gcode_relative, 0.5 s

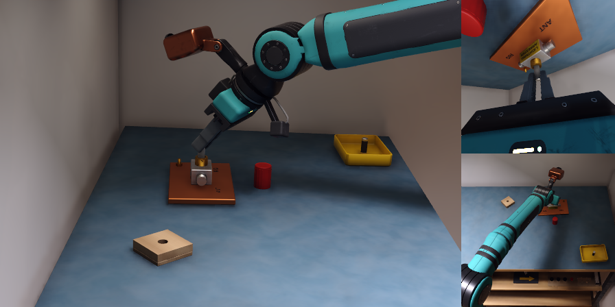R 872 -485 880, 54 -32 -78, 51 86 0, 11. Camera 950 759 1278, -10 -94 -32, -100 9 4

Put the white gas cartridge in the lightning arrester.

G91 G1 X-0.3 Y-0.5 Z-8.2 A0.0 B0.0 C0.0 S0.0
